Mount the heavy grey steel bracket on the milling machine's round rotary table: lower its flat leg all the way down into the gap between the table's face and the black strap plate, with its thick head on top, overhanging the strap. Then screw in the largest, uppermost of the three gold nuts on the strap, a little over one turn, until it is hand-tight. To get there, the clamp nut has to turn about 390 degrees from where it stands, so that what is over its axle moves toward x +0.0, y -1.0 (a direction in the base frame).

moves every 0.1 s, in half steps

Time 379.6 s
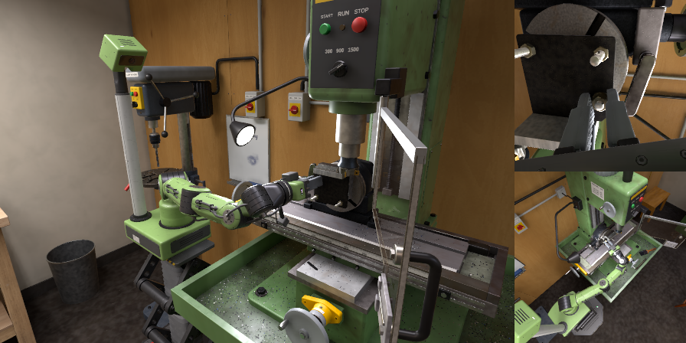C517 R544573469577500564437511577018e451587469

R500498502588500571500
R500498502590502571500
R500498502590502571500
R500498502588500571500
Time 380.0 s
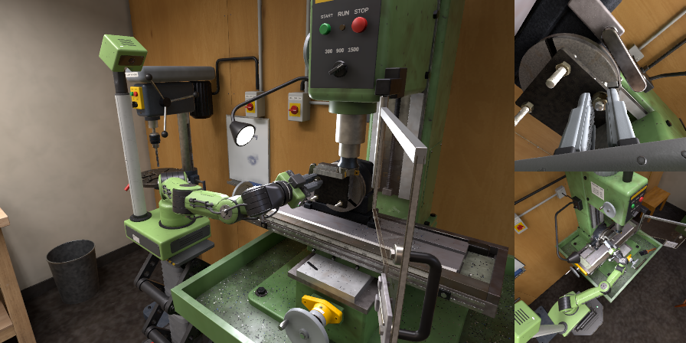C517 R544573469577500563451436560018e446585467

R500498502586500571500
R500498502586500571500
R500498502586500571500
R500498502581500566500
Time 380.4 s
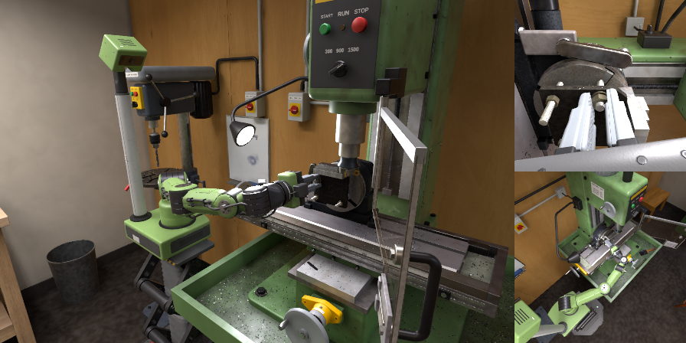C517 R544573469577500564494400507017e445584466

R500498502554500543500
hold
hold
hold
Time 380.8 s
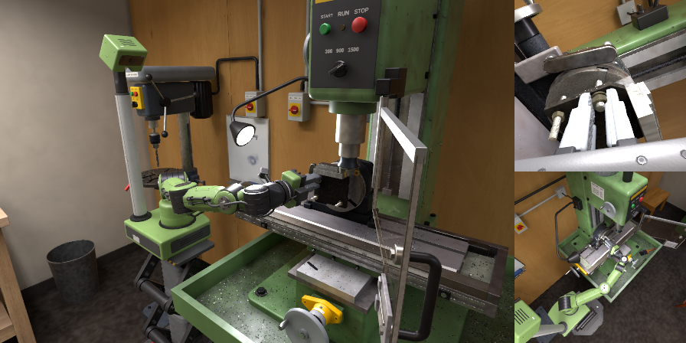C517 R544573470577501564514402484017e445584467

R498498502500502498511
hold
hold
hold
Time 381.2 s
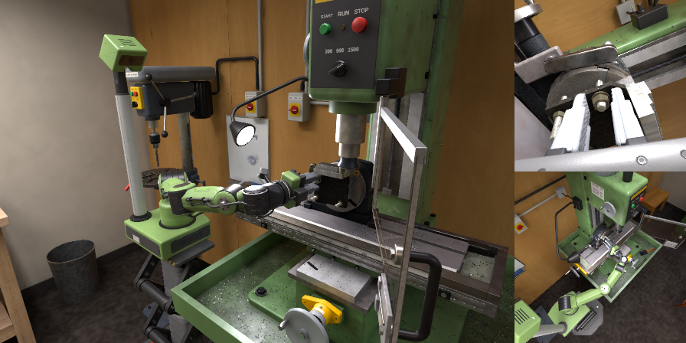C517 R544573469577500563514402484028e444584466

R500496502481500483500
R500498502446500455500
R500498502420500432500
R500498502410500427500
